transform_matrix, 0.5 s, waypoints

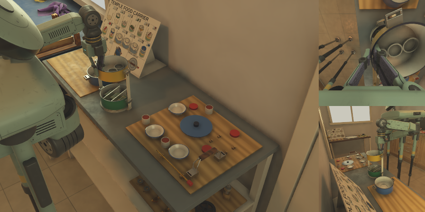R 524 318 978, 2 0 -100, 100 -1 2, 6. Base. Camera 36 -776 1742, 46 63 -63, 80 -59 0
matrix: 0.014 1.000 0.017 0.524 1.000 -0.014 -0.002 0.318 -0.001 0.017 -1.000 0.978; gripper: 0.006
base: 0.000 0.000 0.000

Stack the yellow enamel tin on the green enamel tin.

matrix: 0.012 1.000 0.021 0.524 1.000 -0.012 -0.002 0.318 -0.002 0.021 -1.000 0.907; gripper: 0.000
